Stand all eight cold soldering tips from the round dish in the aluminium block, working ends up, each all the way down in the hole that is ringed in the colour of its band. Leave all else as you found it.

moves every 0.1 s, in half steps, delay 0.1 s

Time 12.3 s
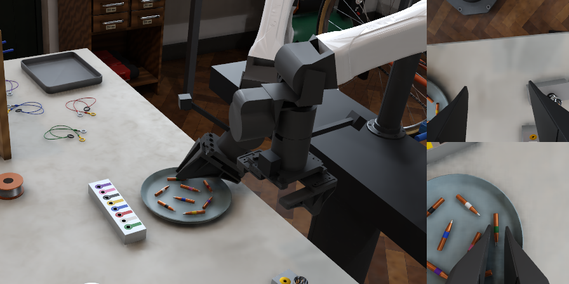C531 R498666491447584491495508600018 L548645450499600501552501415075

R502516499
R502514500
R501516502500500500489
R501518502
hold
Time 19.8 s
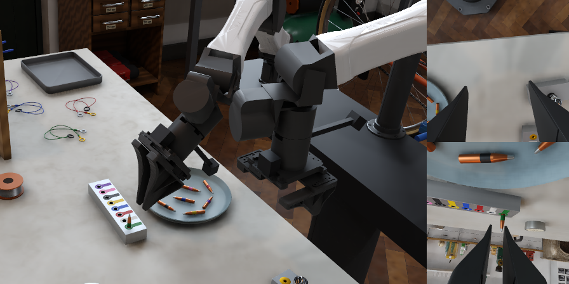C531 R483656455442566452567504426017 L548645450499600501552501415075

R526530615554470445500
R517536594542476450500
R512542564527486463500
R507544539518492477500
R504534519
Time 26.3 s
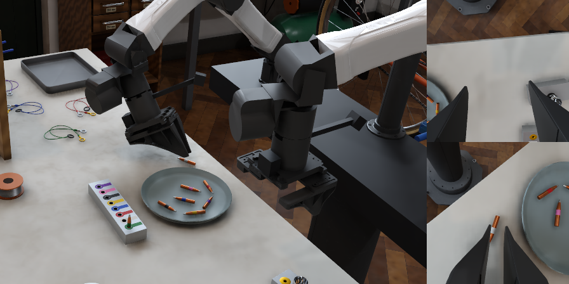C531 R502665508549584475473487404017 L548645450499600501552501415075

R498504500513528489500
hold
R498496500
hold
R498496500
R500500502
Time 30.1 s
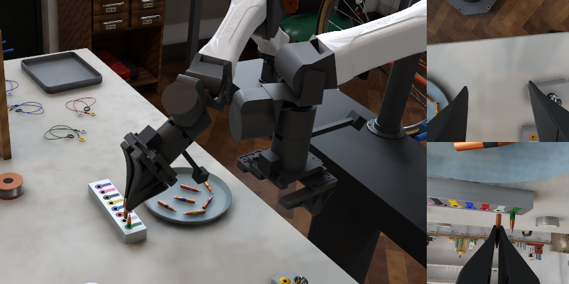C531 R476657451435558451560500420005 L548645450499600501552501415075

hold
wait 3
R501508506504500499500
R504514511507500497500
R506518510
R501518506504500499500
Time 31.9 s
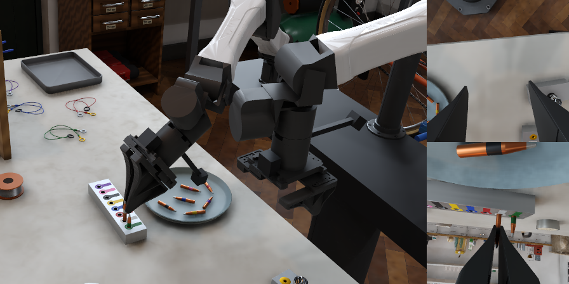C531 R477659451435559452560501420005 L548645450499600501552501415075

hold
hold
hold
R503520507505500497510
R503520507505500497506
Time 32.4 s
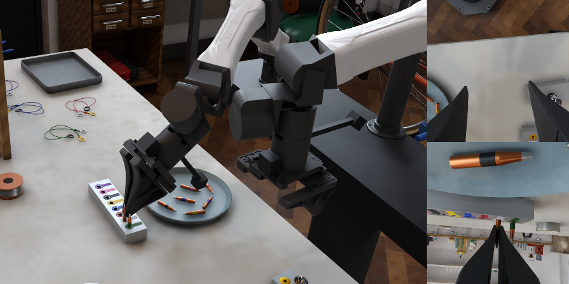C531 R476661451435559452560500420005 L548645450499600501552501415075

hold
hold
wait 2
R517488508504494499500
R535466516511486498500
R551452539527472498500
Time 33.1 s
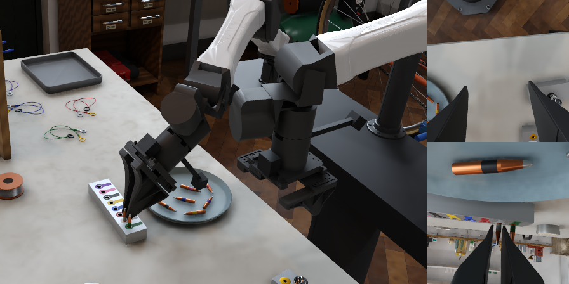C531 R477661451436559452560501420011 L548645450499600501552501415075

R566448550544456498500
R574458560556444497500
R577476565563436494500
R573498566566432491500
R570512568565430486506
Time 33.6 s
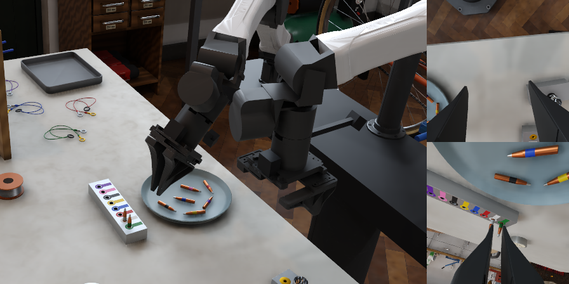C531 R490655462452576456582521446011 L548645450499600501552501415075

R567514565561428484500
R567518563558428481500
R567522563554428478500
R567528565551428475500
R558534559543436473500
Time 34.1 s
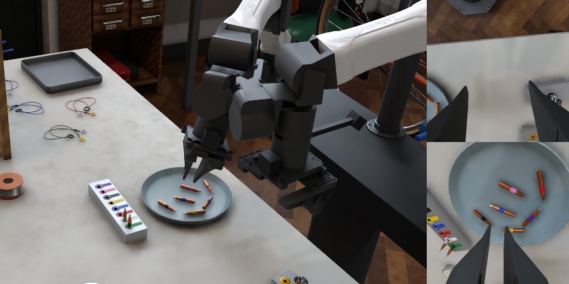C531 R504657476480595477597522506017 L548645450499600501552501415075

R548536548535446475500
R534536531523464481500
R521532517513478489500
R509522506
R505516503
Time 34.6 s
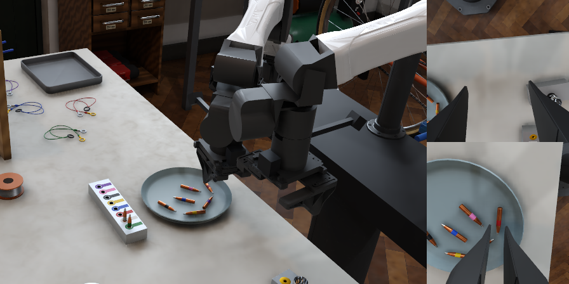C531 R513664485500600497591501542017 L548645450499600501552501415075

hold
hold
R499506504500500498500
R494508507
R497512505
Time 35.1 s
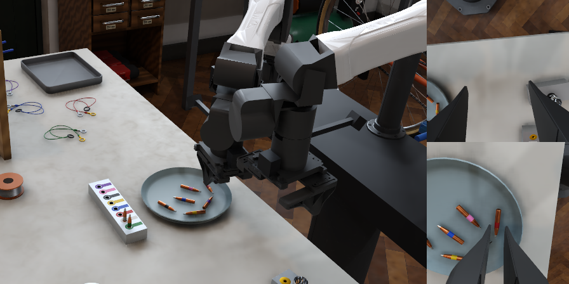C531 R513665486501600498590501543017 L548645450499600501552501415075

R497514503500500500493
R498514501
R496512501
hold
R496504499498500500490
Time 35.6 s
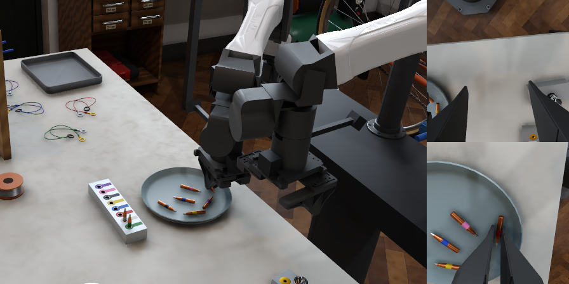C531 R513668487501600498590500543010 L548645450499600501552501415075

hold
hold
R499506504
hold
hold
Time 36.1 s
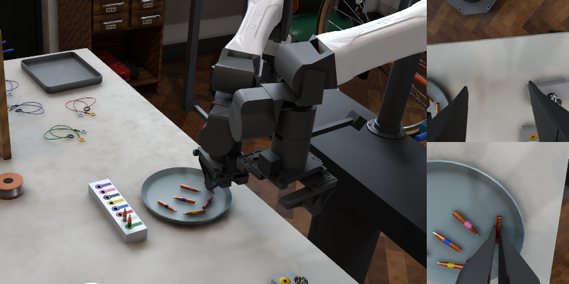C531 R513668486501600497590501543005 L548645450499600501552501415075

R492480517500496500500
R480458534500490500500
R456450566498476501500
R431454593495464503500
R416468622497458503500
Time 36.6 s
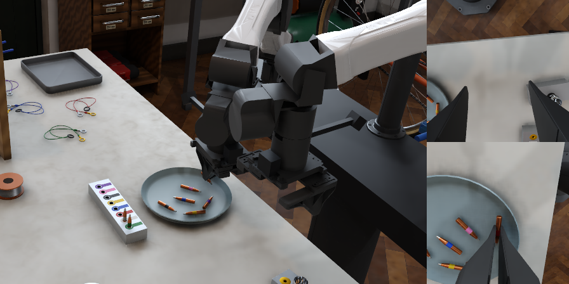C531 R510664491501600498588500548005 L548645449499600501552501415075

R412486638499456504500
R415504642501458502500
R420516639503460503500
R429528621504466501500
R439538601502474500500
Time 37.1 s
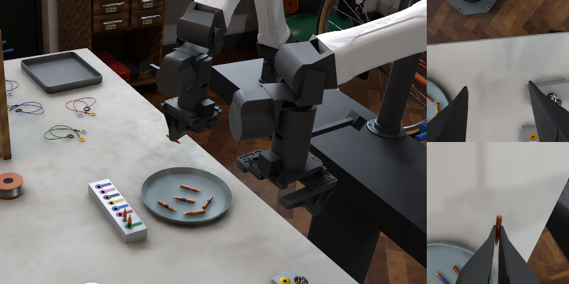C531 R491662519499600497569503572005 L548645450499600501552501415075

R459544569502484500500
R478544540502492499512
R492528519
hold
hold
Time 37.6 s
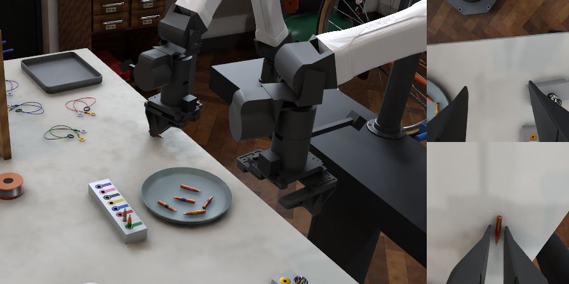C531 R483670532499600499560501580017 L548645450499600501552501415075

R503506503503500503500
R504502501516500520500
R502496499532500540500
R503492497541500553500
R501494496543500555500
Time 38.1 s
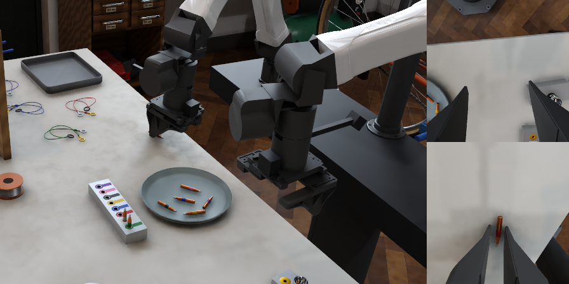C531 R483670532489599506560502580017 L548645450499600501552501415075

R499496496539502552500
R499498494532502547500
R499498494519500531500
hold
hold
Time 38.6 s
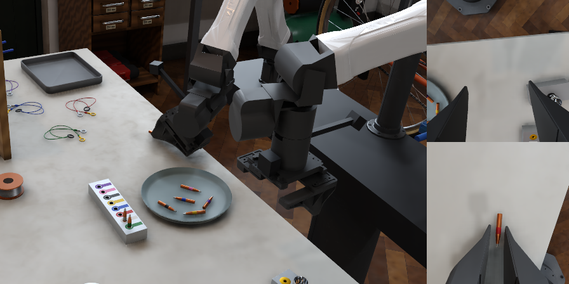C531 R483669532457584532560501580017 L548645450499600501552501415075

hold
R500498500
R501498504
R503504505
R506510508
R506512508502500500500
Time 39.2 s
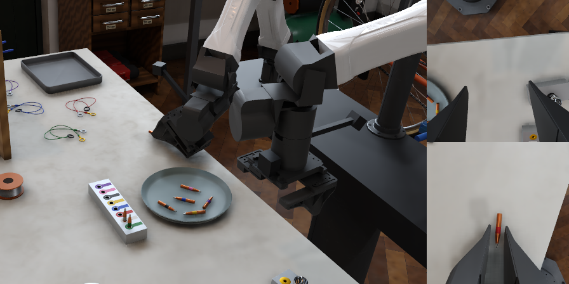C531 R483669532455583532559501581017 L548645450499600501552501415075

hold
hold
R504512507501502496483
hold
R505510505499502498500
hold
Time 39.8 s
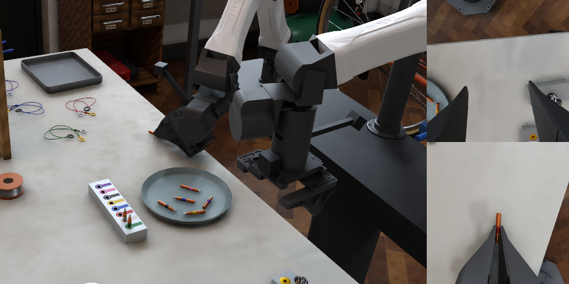C531 R483669533454582533559501581005 L548645450499600501552501415075

hold
hold
R503482495494504501500
R503454478485510505500
R498440446462524512500
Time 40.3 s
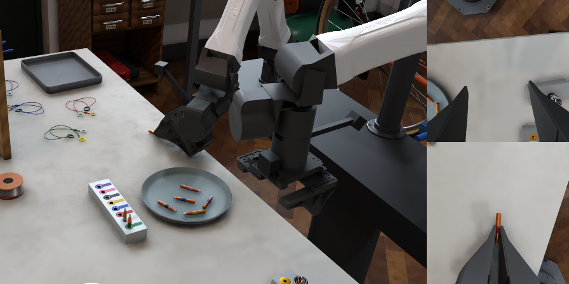C531 R484668532453583532559502581005 L548645450499600501552501415075

R496442413444538520500
R494450392429548522500
R495458388423554521500
R495470390422556517500
R495478390421556512500
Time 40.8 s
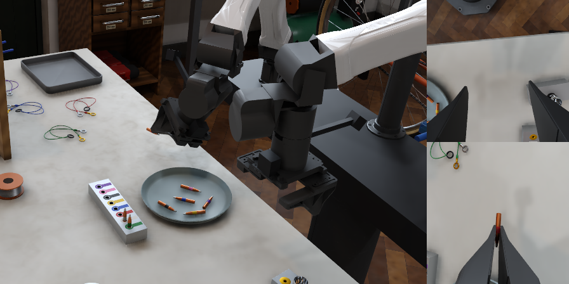C531 R483657514448585509577542548005 L548645449499600501552501415075

R493484388420556508500
R490484383419554506500
R489484380416554501500
R489486382414552498500
R489490382415552494500
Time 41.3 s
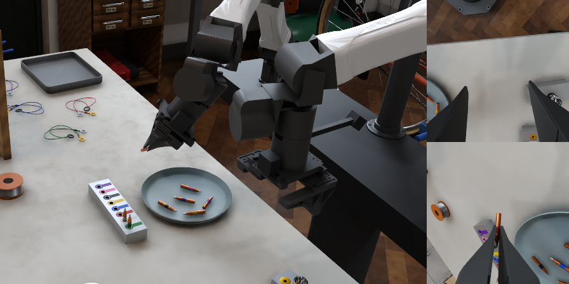C531 R480653490442580482582555483005 L548645450499600501552501415075

R487494382414550490500
R485498379414548488500
R482502383415544486500
R480510393424538484500
R481518407436530485500
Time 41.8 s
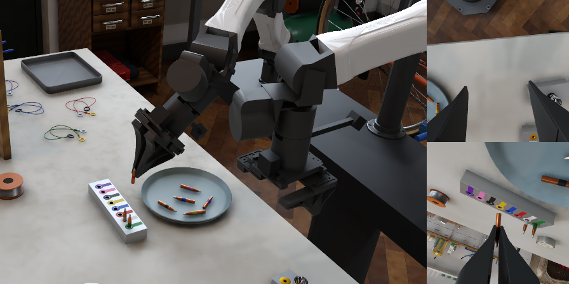C531 R477653466437565458568521430005 L548645450499600501552501415075

R481524434457520490500
R483524459474512496500
R486516480
R492506490
hold
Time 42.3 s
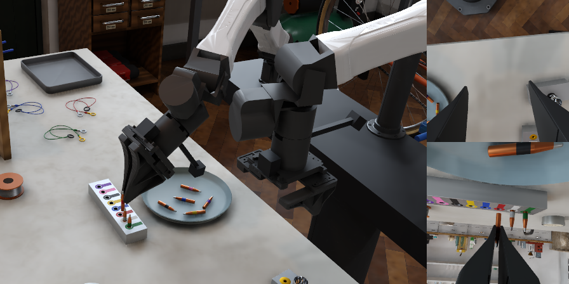C531 R474657456435558451560499420005 L548645449499600501552501415075

hold
R495500495498502500500
hold
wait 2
R498506501502498500500
R500512502505496503500
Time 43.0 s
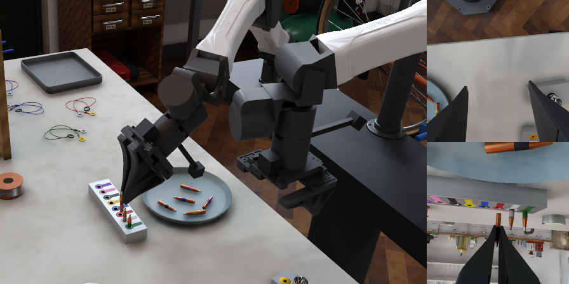C531 R474657455435557450560499420005 L548645450499600501552501415075

R500516502507496504500
R495518503
R495516503
R498514500
R502514500499502498500
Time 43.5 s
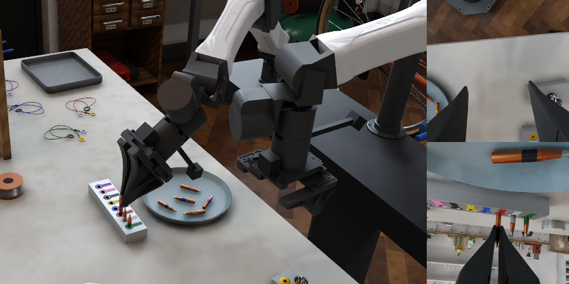C531 R474659455435558451561502421005 L548645450499600501552501415075

R499516504499504496500
R503516505504500499500
R501518506510494502500
R496520507508496502500
R501524502502500499500
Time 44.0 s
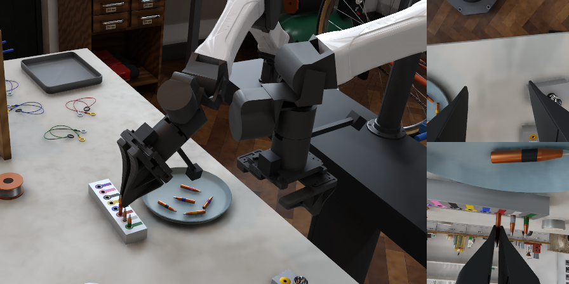C531 R474659455435557451562503421005 L548645450499600501552501415075

R502526500501502496500
R502530500
hold
hold
hold
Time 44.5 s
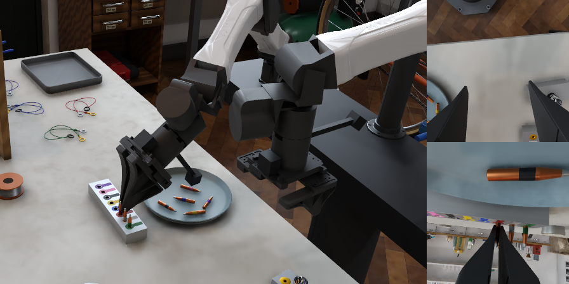C531 R474662455435558451561502421005 L548645450499600501552501415075

hold
R500508502500500498510
R500508502500500498506
hold
hold
hold
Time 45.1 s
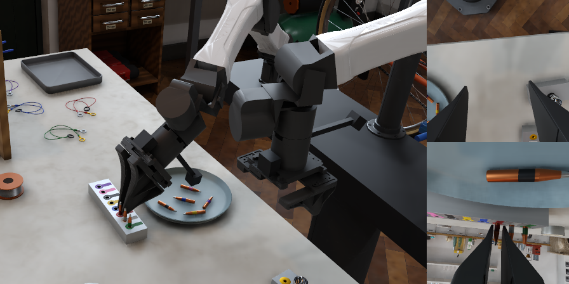C531 R474662455435558451561502421011 L548645450499600501552501415075

hold
R516482510500500492500
R530460519496500481500
R543446535494508457500
R555444536489516432500
R559464538491526414500
R556486540495534406500
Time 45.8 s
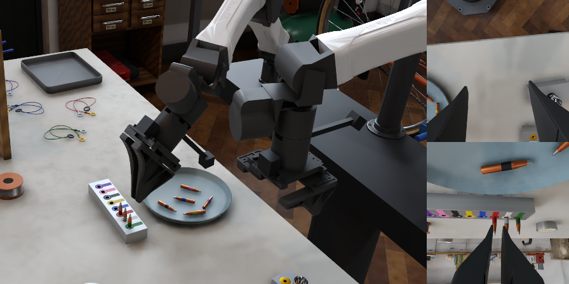C531 R481657459447570451558487419011 L548645450499600501552501415075

R552498539501542406500
R549508536505546407512
R546514533509550408500
R543518535513554409500
R542520532515556411500
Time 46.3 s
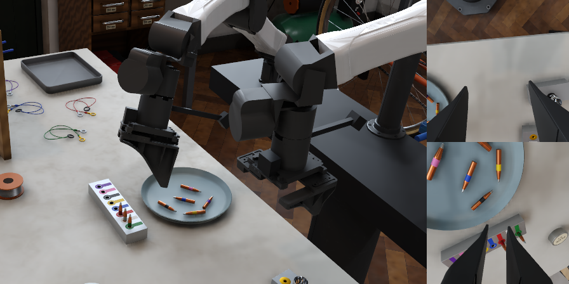C531 R492655467491591460513461409023 L548645450499600501552501415075

R538522531518556416500
R533526526520552425500
R528528521519546435500
R518530512513532454500
R510528509509520471500
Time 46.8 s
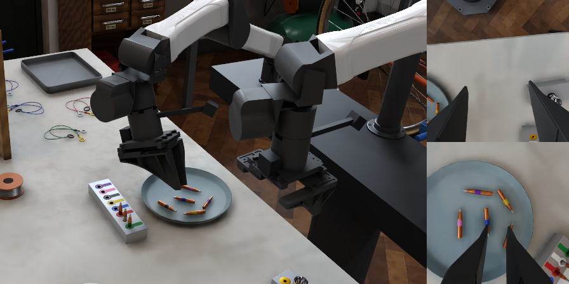C531 R500661473532589468458483411023 L548645450499600501552501415075

R503524505
hold
hold
hold
R504510499502502499500
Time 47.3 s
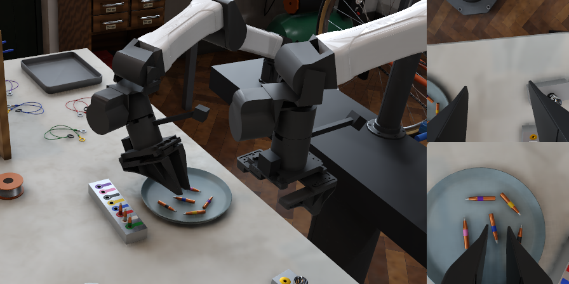C531 R501663474539586467450491414023 L548645450499600501552501415075

R509514498502502500500
R506522501
R508526502502500500491
R506520499
R503508497
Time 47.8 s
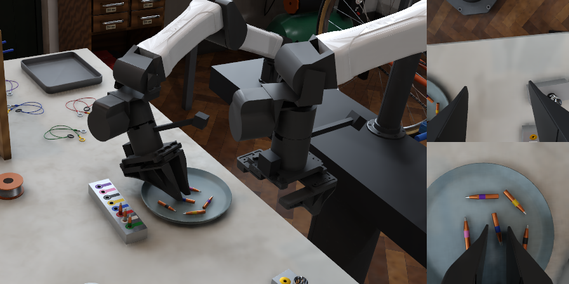C531 R502668474540586469449492414015 L548645449499600501552501415075

R501504496
R499502498499500504500
R499500498499500504486
R500502498
hold
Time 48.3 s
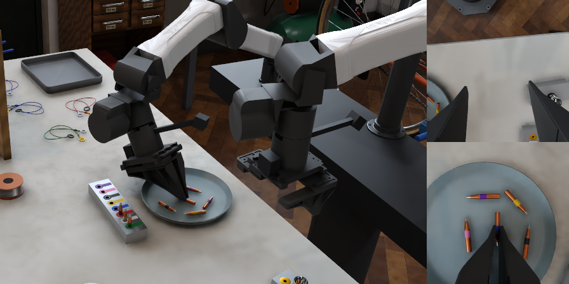C531 R502667474540586468449492414005 L548645450499600501552501415075

hold
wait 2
R497474497496496507500
R491448496492490517500
R480430487486478536500
R470428481479466557500
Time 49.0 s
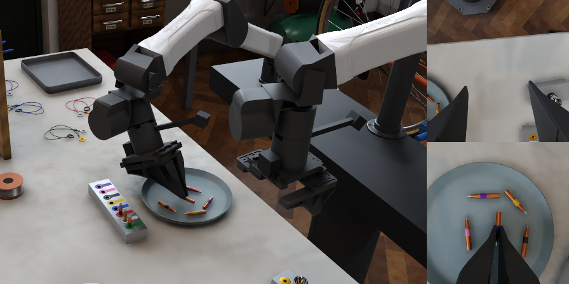C531 R502665474538587468451489413005 L548645450499600501552501415075

R464440479478456569500
R463454481480452575500
R459464480483452580500
R458468478485454583500
R456474477487456583500
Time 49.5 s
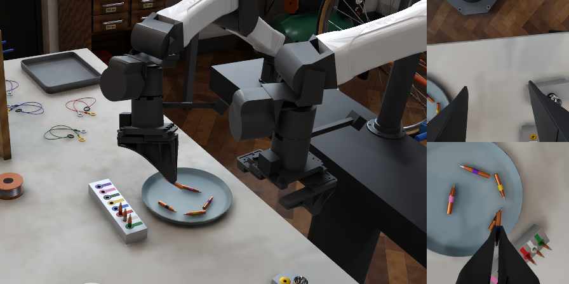C531 R495655471506592462490463408005 L548645450499600501552501415075

R454478477490458586500
R452482476494462587500
R451484474496466587500
R447486473499470590500
R445492473502476589500
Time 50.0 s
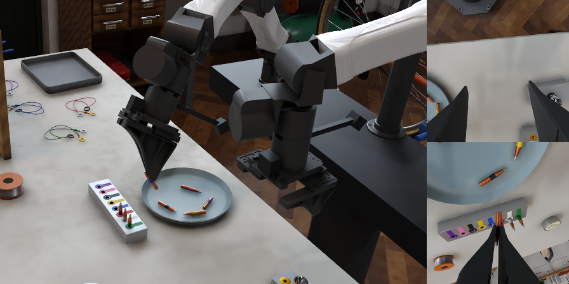C531 R485652466463580452541468415005 L548645450499600501552501415075

R447506473504484579500
R451520474506492563500
R456520477502498544500
R463516483498502524500
R482512490
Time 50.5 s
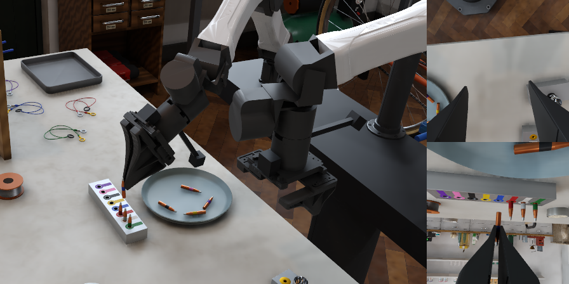C531 R473654461433553448560498420005 L548645450499600501552501415075

R494512492
R497508495
hold
hold
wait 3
R500512498500502498500
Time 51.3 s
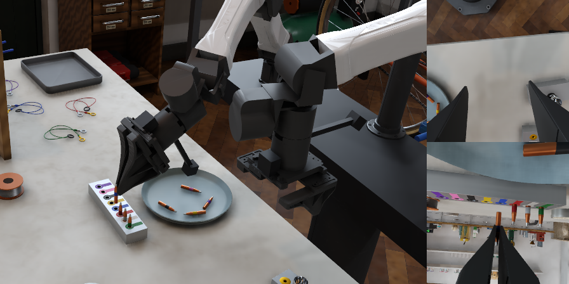C531 R471655459431550448560499420005 L548645450499600501552501415075

R504522499499504496500
R501524502
R500520502
R500516502500502498500
R500518500
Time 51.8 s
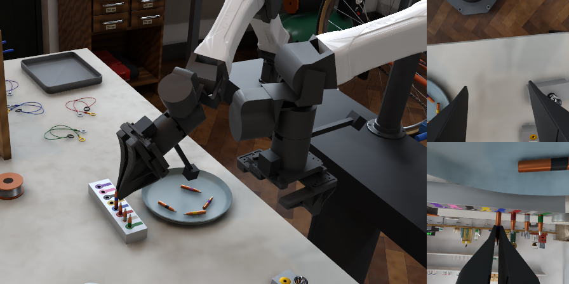C531 R472658459431551449558498419005 L548645450499600501552501415075

R502518500501502496500
R506520501501502496500
R505520505506498499500
R498524510512496503500
R503526507508496502500
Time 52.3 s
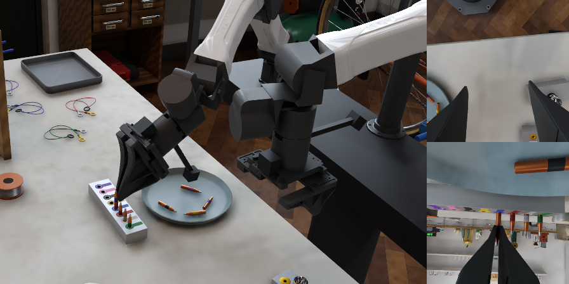C531 R472658459431551449558497419005 L548645450499600501552501415075

R501528504503500497500
R503532503501502496500
R504530501
hold
hold
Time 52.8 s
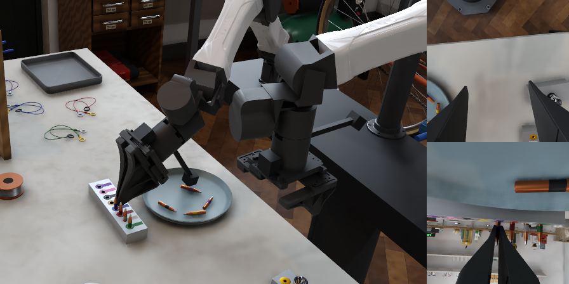C531 R472662459431552449558498419005 L548645450499600501552501415075

hold
R500508502502500499510
R500508502502500499506
R502508500
R502506500500500500500
hold
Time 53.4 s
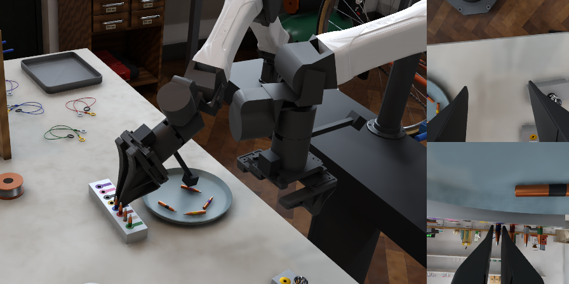C531 R472662459431552449558498419011 L548645450499600501552501415075

hold
R500510502
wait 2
R519486507501498496500
R543466510500496490500
R578450516504502472500
R609446515509510455506
R632472516518522439500
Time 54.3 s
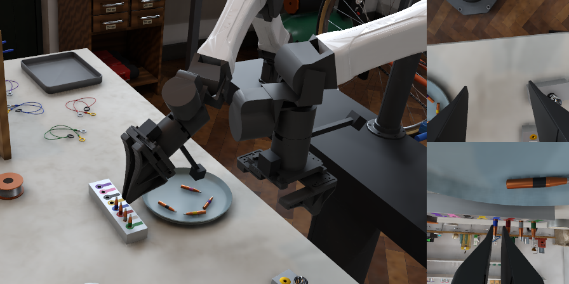C531 R478659460435557449559495419011 L548645450499600501552501415075

R638502518526532432500
R623524519529536439500
R600542519528534451500
R568552518522526468500
R540550515514514483500
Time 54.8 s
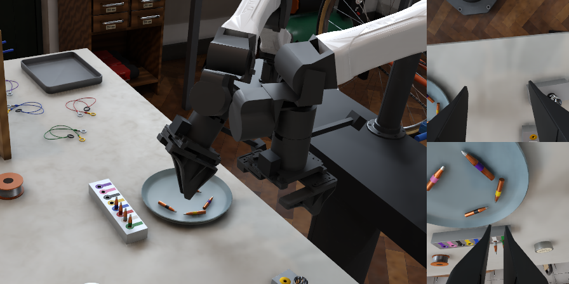C531 R503658463458586472537488408017 L548645449499600501552501415075

R519534508508506492500
hold
hold
hold
R500512502504502501500
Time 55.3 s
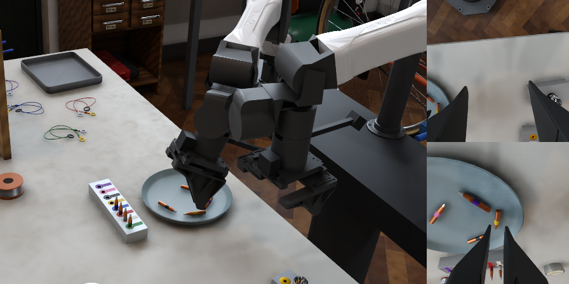C531 R508664465463591479530491405017 L548645450499600501552501415075

R494516501503502503500
R493522503
R501524502502500500493
R504526501502500500500
R499522504
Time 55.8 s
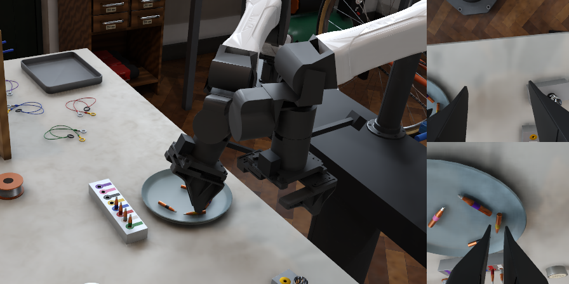C531 R507666465462591480530492405010 L548645450499600501552501415075

R498510501500500502500
R500504500498500501500
R500504500
hold
hold
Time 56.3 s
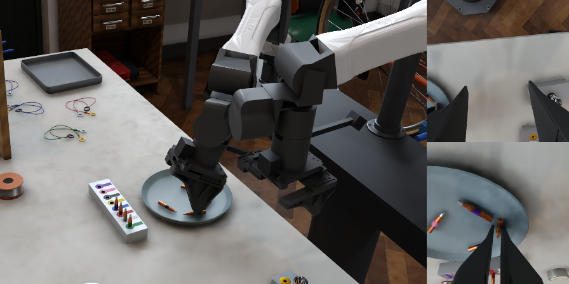C531 R507667465462590480530491405010 L548645450499600501552501415075

R498504500500500500490
hold
hold
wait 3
R494476507500506500500
R486454523498514500500
